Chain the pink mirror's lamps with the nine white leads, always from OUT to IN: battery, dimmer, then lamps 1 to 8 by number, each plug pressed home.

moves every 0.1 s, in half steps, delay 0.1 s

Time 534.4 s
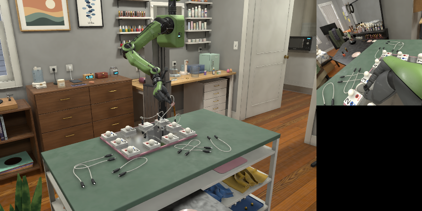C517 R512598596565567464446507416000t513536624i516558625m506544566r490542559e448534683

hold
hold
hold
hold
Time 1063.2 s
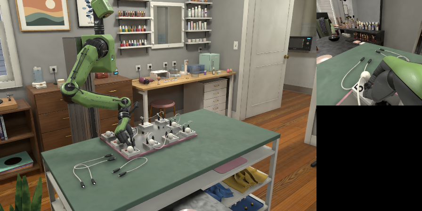C517 R464631525547582467446497416000t515537625i516557626m507545562r490543556e384576567

R499510498500494503500
hold
hold
R500506497500502500500
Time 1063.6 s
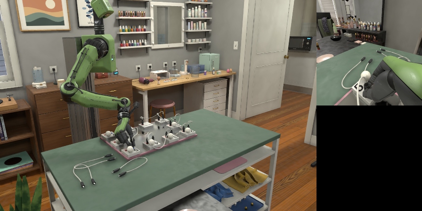C517 R464631525547582468448497415000t516537625i516558626m507545562r490543556e383575567

R502504499500506500500t500514495i502486495
Rt500505499i501495499
R500504497t500499500i500501500
R500504497t501498500i500502500
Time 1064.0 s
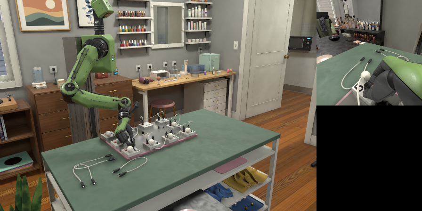C517 R464631525547582467446497416000t515537625i516558626m507545562r490543556e384576567

Rt500497500i499503500
Rt500496500i499504500
Rt499493499i499506499m500499505r500498504
Rt500495499i500503499m500498507r500499505
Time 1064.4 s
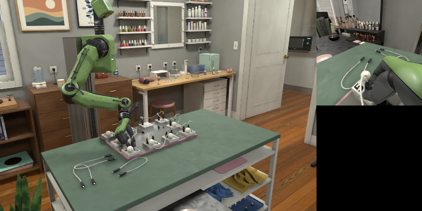C517 R464632525547582467446497416005t516533625i515561627m507545562r490543556e384576567

Rt500498499m500499504r500499505
Rm500498504r500499506
R500498500500502500500m500499504
R503490500500510500500m500499504
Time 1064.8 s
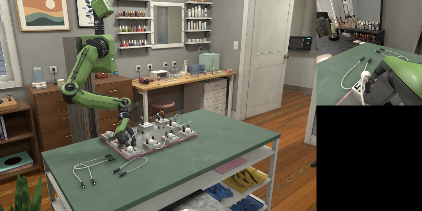C517 R464632525547582467446497416010t515529624i515565626m507543569r490541562e384576567

R506484501500518500500r500500501
R506486501500514500500m500501502r500500501
hold
hold
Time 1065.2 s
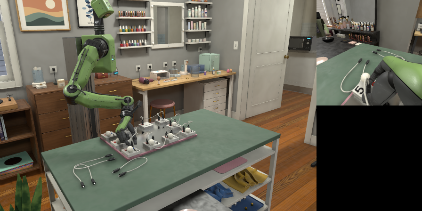C517 R465629525544582463439497421009t515529624i515565626m507542573r490540565e387579568

Rm499501501
hold
hold
R498498501500502500500t500501500i500497499
